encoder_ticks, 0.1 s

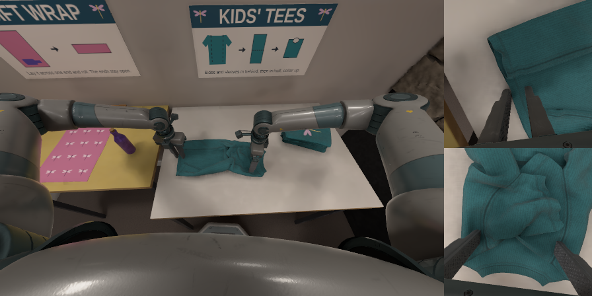R joints 79 32 -108 112 -109 72 -1, 508 -127 17, 0 0 -100, 100 -8 0, 124. L joints 79 49 -109 114 74 -65 63, 507 242 14, -1 -8 -100, -10 -99 8, 24. Torso joints 758. Base. Head 3 56. Camera 126 5 671, 56 3 -83, 5 -100 0
2946,2410,822,3319,812,2870,2038,124,2948,2602,811,3341,2884,1312,2766,24,758,0,0,2048,2082,2685

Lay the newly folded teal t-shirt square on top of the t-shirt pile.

2944,2410,821,3318,810,2869,2038,124,2943,2604,814,3338,2891,1325,2757,21,757,0,0,2048,2082,2685
